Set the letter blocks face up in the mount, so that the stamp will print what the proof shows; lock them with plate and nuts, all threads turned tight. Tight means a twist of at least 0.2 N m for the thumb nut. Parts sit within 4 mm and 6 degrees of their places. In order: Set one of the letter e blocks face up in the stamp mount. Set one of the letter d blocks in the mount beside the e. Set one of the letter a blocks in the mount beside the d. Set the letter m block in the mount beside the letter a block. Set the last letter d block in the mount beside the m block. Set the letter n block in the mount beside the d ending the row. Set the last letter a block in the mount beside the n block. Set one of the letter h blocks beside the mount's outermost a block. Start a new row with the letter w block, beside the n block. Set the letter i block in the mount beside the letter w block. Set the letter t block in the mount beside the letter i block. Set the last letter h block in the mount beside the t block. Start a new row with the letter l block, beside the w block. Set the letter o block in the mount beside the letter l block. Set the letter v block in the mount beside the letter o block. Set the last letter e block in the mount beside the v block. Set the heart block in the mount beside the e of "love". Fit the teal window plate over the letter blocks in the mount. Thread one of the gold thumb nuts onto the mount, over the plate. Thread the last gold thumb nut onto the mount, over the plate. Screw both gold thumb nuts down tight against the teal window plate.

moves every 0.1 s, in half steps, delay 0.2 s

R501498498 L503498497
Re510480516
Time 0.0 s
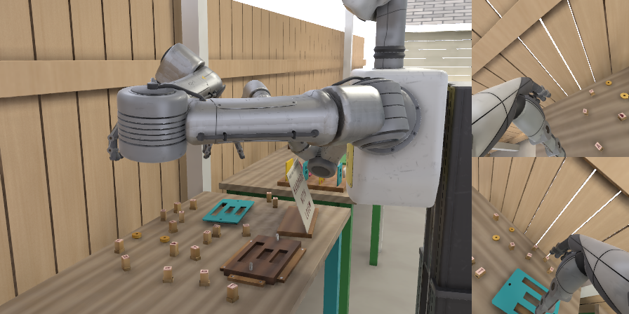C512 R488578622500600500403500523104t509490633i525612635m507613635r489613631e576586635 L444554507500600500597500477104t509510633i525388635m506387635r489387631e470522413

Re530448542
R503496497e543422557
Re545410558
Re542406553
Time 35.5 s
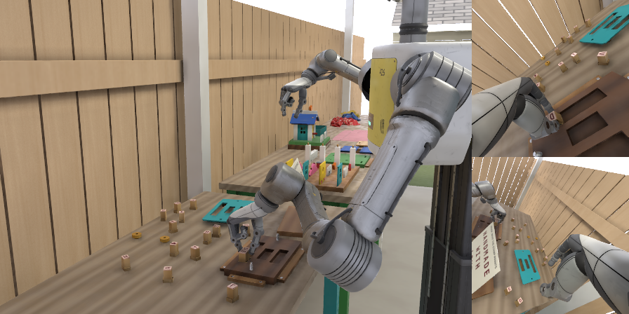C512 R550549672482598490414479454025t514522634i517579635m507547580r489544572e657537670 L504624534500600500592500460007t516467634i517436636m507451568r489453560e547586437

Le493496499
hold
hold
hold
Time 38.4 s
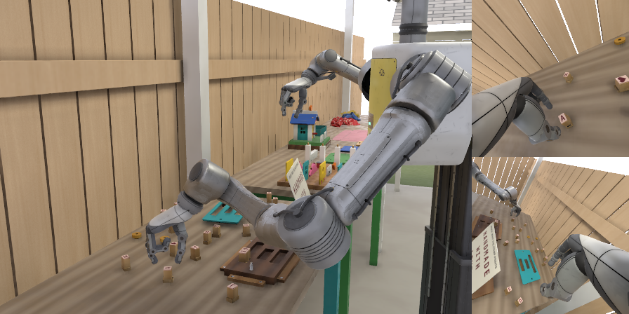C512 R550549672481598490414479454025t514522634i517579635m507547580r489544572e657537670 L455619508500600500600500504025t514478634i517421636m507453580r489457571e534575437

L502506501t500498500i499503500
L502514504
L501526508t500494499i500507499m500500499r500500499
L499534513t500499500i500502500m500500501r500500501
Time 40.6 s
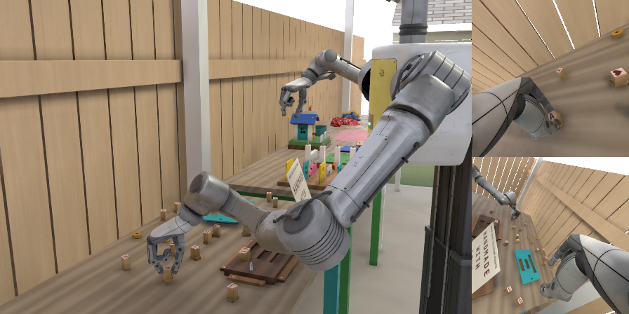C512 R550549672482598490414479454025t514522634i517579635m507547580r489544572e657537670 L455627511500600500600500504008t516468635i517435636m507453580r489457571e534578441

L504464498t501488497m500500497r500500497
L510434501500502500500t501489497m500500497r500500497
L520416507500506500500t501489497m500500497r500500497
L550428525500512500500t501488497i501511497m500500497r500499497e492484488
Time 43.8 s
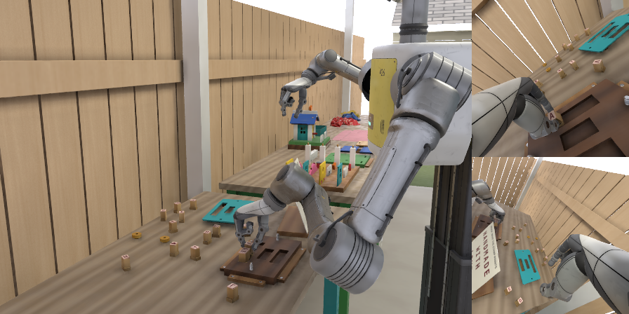C512 R550549672482598490414479454025t514522634i517579635m507547580r489544572e657537670 L507623538491600504592510461007t516466634i517435635m507452568r489454560e549588439

L497504500495500488500t501488497e479490511
L494504500495500488500t501489497
L496502499495500490500t501489497
L497502497t501488497
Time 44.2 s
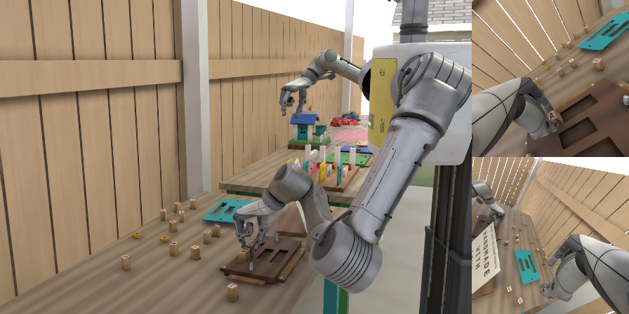C512 R550549672482598490414479454025t514522634i517579635m507547580r489544572e657537670 L507623538495600502592505461007t516466634i517435635m507452568r489454560e548588440

L498502496t501488497
L500502497t501488497
L501502498500500500500t501488497
L501502498t501488497
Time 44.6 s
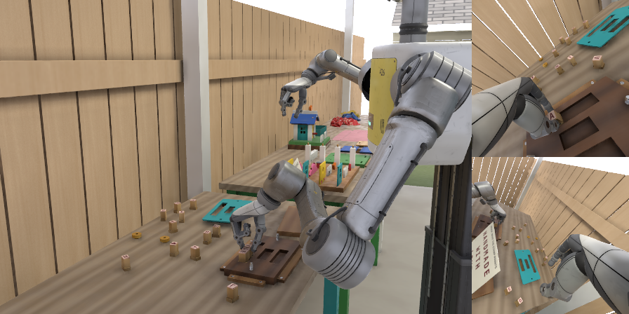C512 R550549672482598490414479454025t514522634i517579635m507547580r489544572e657537670 L506624538500600500592500461007t516466634i517435635m507452568r489454560e546587441

Lt501488497
Lt501488497
Lt501488497
Lt500491498i501508498
L503498497t500497499i500503499
Lt500501500i500499500
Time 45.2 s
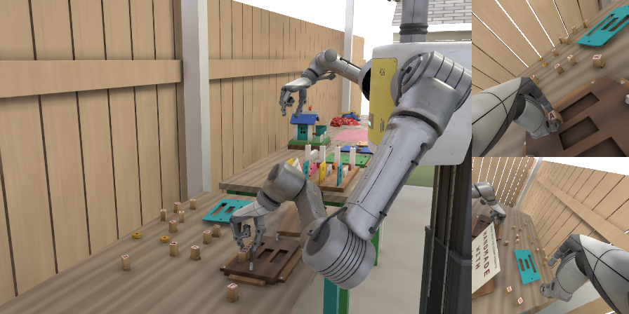C512 R550549672482598490414479454025t514522634i517579635m507547580r489544572e657537670 L506625537500600500592500461007t516466634i517435635m507452568r489454560e546587441

L501498498
Lt500501500
Lt500501500i500499500
L501496498t500503500i500497500
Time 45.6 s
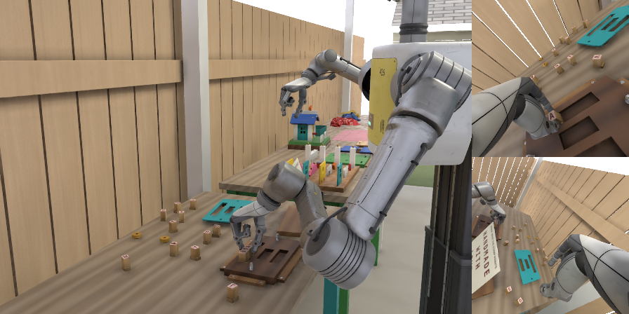C512 R550549672482598490414479454025t514522634i517579635m507547580r489544572e657537670 L506625537500600500592500461009t516468635i517433636m507452568r489454560e546587441

L503482497t499506500i499493500m500501503r500501503
L501468498t499508500i500491500m500500505r500502506
L498452499t499507500i500491500m500503506r500503507
L489446498500502500500m500501507r500501506e469478502
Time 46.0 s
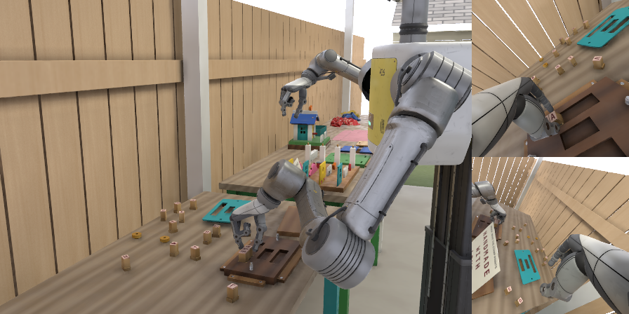C512 R550549672482598490414479454025t514522634i517579635m507547580r489544572e657537670 L506623537500600500592500461016t515472635i516428636m507452570r489455562e545587441

L463462494500510500500m500500506r500500505e460466491
L430484489500516500500m499499505e458456481
L394496484500522500500r500500502e452444476
L370498481500528500500e446432477
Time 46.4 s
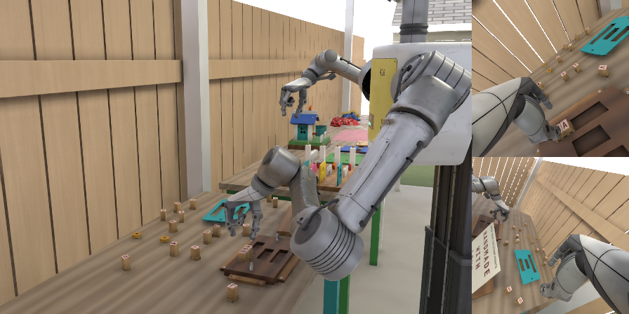C512 R550549672481598490414479454025t514522634i517579635m507547580r489544572e657537670 L498614537500600500590500456025t514478634i517421636m507453579r489456570e538580439

L357498481503530500500e442428487
L353496480503530500500
L354496478502530501500
L354496481502532501500
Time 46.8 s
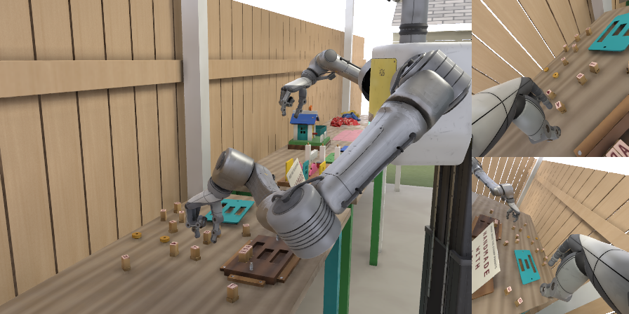C512 R549549672482598490414479454025t514522634i517579635m507547580r489544572e657537670 L470615533501600499579499438025t514478634i517420636m506453580r489456571e526565437

L354498481502532501500
L356500479503530503500
L368508480503526503500
L388516484503522503500
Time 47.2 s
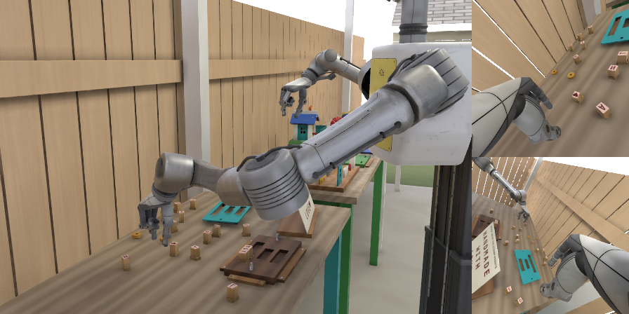C512 R550549672482598490414479454025t514522634i517579635m507547580r489544572e657537670 L444615530501600499565498424025t514478634i517420636m506453580r489456571e516554442

L427518489500514503500
L463518494500508503500
hold
hold
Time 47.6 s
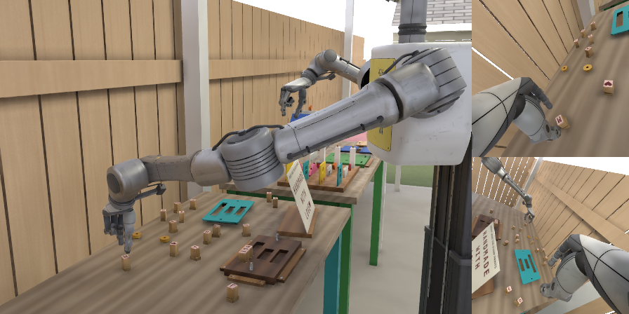C512 R549549672482598490414479454025t514522634i517579635m507547580r489544572e658537670 L423618528501600500554499416025t514478634i517420636m506453580r489456571e508546459

L503500497
hold
hold
hold
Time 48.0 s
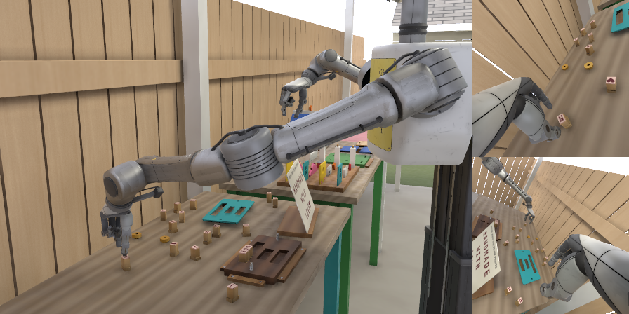C512 R550549672482598490414479454025t514522634i517579635m507547580r489544572e658537670 L422619527500600500553500415025t514478634i517420636m506453580r489456571e507546463

hold
hold
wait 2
L506504500t501496500i500504500
L507512501t501495499i500504499
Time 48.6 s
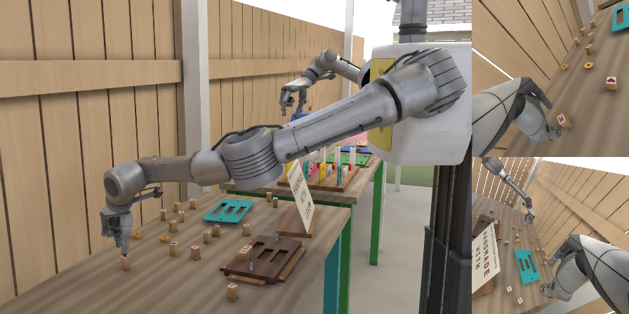C512 R550549672482598490414479454025t514522634i517579635m507547580r489544572e658537670 L422619527500600500553500415025t514478634i517420636m506453580r489456571e507546463

L510526504t501491498i500509498m500500498r500500498
L510534504t500499500i499502500m500500501r500500501
L509530502t500498500i500502500m501500500r500500501
L506520500t499503501i499498501m500500501
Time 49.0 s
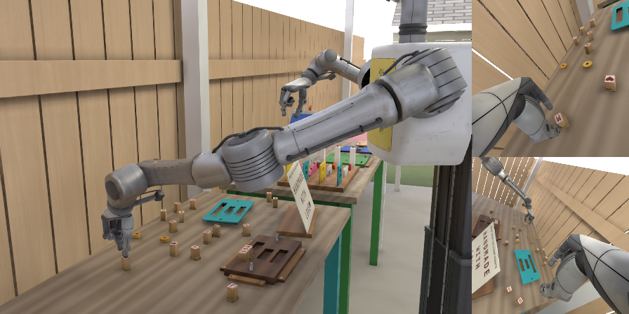C512 R550549672482598490414479454025t514522634i517579635m507547580r489544572e658537670 L423623528500600500553500415015t515471633i517427634m506453579r489456570e508549464

hold
hold
L501498498
Li500501500
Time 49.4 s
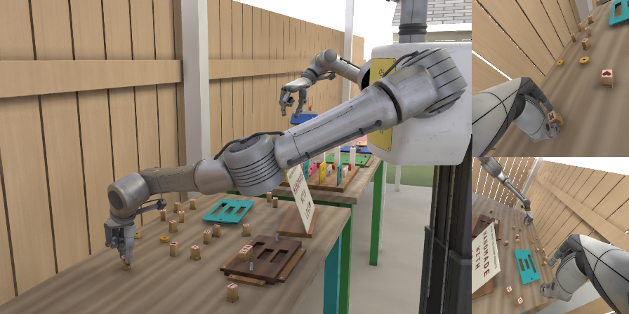C512 R550549672482598490414479454025t514522634i517579635m507547580r489544572e658537670 L424627529500600500553500415018t515473634i516425636m507454580r489456571e509551466

hold
Lt500497500i500503500
Lt501494500i500506500
Li500506500
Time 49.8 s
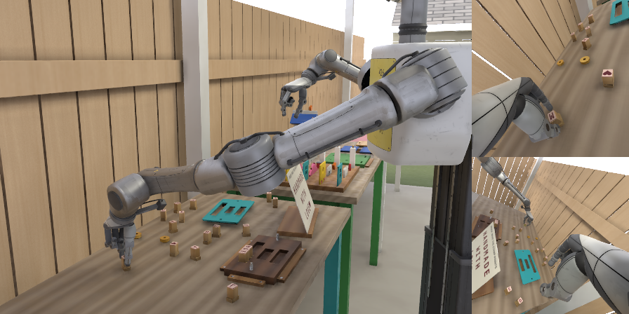C512 R550549672482598490414479454025t514522634i517579635m507547580r489544572e658537670 L424627529500600500553500415018t515474634i516425636m507454580r489456571e509550466

Lt501495500i501507500
Lt501496500i501507500
Lt501496500i501507500
Lt500499499i500504499
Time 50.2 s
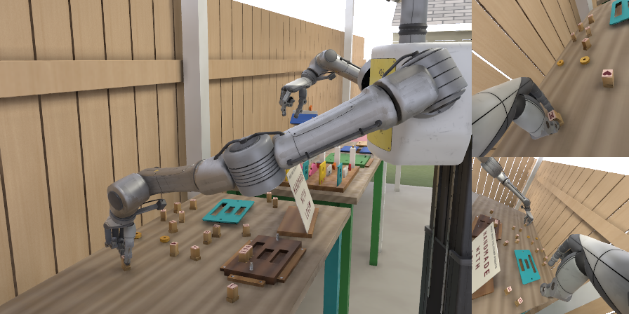C512 R550549672482598490414479454025t514522634i517579635m507547580r489544572e658537670 L424627529500600500553500415008t516467634i517432636m506454580r489456571e509550466

Lt501494498i501507497m500500499r500500499
Lt501489497i501510496m500500497r500500497
Lt501487496i501510496
L503494497t501487497m500500497r500500497
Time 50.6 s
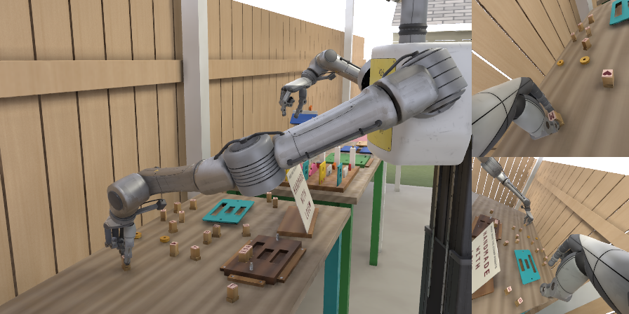C512 R550549672482598490414479454025t514522634i517579635m507547580r489544572e658537670 L424627529500600500553500415007t516467634i517435635m506453579r489456570e509550466

L503482497t501488497i502510497m500500497r500500497
L504462498t501488497i502511497m500500497r500500497
L510434498499506502500t501488497m500500497r500500497e489466467
L521414500500516500500t501489497m500500497r500499497e487454457
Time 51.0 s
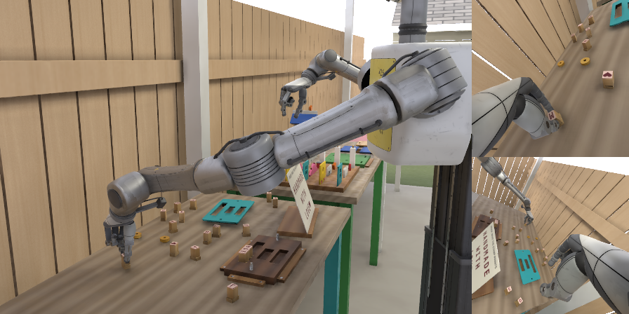C512 R550549672482598490414479454025t514522634i517579635m507547580r489544572e658537670 L424624529500600500553500415006t516466634i517435635m507453575r489456566e509549464

L549428505500540500500t501489497m500500497r500499497
L577458509500566500500t501489497m500500497r500499497
L603482513501588498500t501489497m500500497
L616494517501600498500t501489497m500499497r500499498
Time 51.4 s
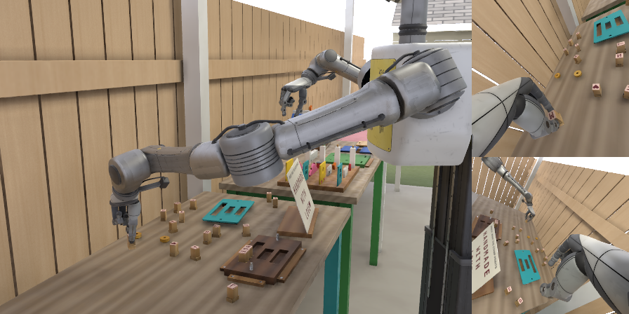C512 R550549672481598490414479454025t514522634i517579635m507547580r489544572e658537670 L430612530499600499536500407006t516466634i517435636m507453572r489455563e507543456

L624498519500606497500t501489497
L624498519500608497500t501489497r500499499e494498532
L624496519500608497500t501489497m500499499e491496537
L624498519500608497500t501489497e491498543
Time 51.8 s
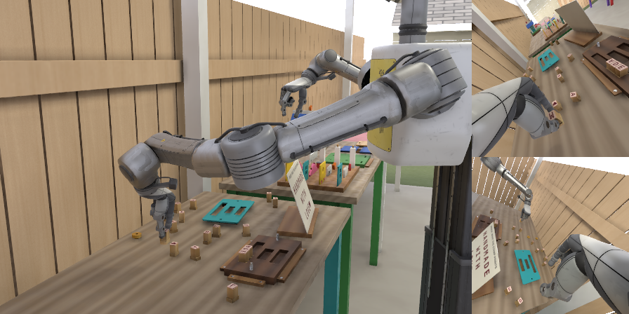C512 R550549672482598490414479454025t514522634i517579635m507547580r489544572e657537670 L457611534498600499459499409007t516466634i517435636m507452568r489454560e508543455

L626498520498608496500t501489497e492500552
L624498519498606496500t501489497e493500553
L624498519498606496500t501489497e495500554
L623500518500606497500t501489497e496502555
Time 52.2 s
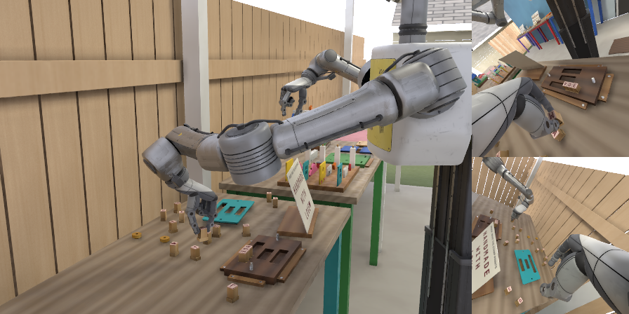C512 R550549672482598490414479454025t514522634i517579635m507547580r489544572e657537670 L478610537498600500411498454007t516466634i517435636m507451568r489454560e507543460

L613506517500596497500t501489497e498504557
L596512515498582499500t501489497e501506554
L564514509498556499500t501489497e499502544
L537514503498530499500t501489497e498496530
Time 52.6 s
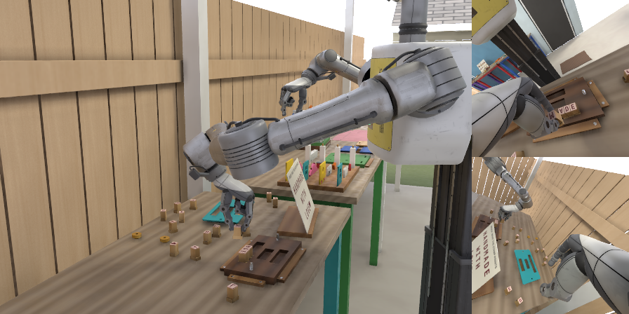C512 R550549672482598490414479454025t514522634i517579635m507547580r489544572e658537670 L502612541499600501402499522007t516466634i517435636m507451568r489454560e506543469

Le498496517
L505502497500504497500
hold
L503498500500500500500
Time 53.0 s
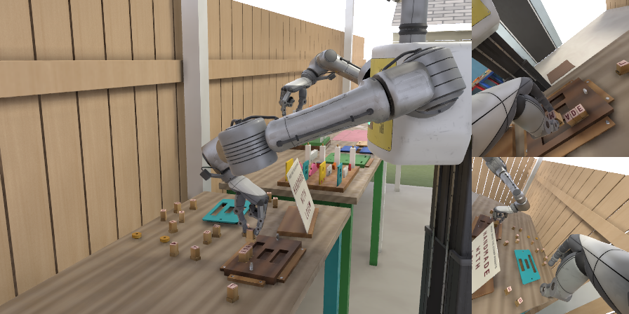C512 R550549672482598490414479454025t514522634i517579635m507547580r489544572e657537670 L508614542499600500409499541007t516466634i517435636m507451567r489454560e506543474

hold
L501498498
hold
hold
